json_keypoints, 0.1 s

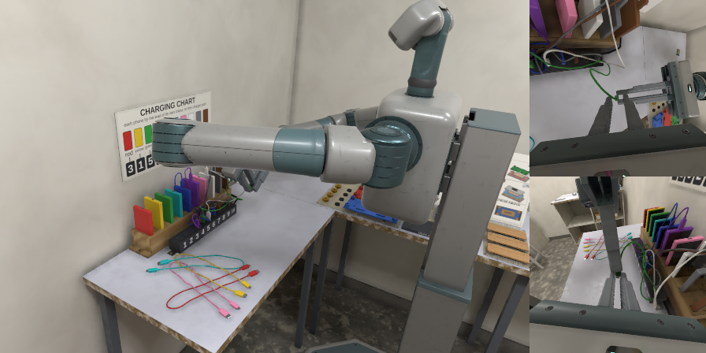R 555 -68 148, 0 82 -57, 95 -17 -25, 11. L 556 -42 168, -1 -56 -83, 0 -83 56, 26. Base. Camera -51 961 733, 44 -80 -41, -86 -50 6
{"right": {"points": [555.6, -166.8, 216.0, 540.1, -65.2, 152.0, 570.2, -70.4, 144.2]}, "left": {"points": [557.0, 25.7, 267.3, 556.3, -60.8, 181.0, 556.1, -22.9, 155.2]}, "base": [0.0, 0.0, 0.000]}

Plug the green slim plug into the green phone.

{"right": {"points": [555.5, -166.8, 216.1, 545.5, -66.2, 150.8, 564.6, -69.5, 145.8]}, "left": {"points": [562.5, 23.3, 263.4, 562.1, -63.2, 177.1, 561.9, -25.3, 151.3]}, "base": [0.1, -0.1, 0.000]}
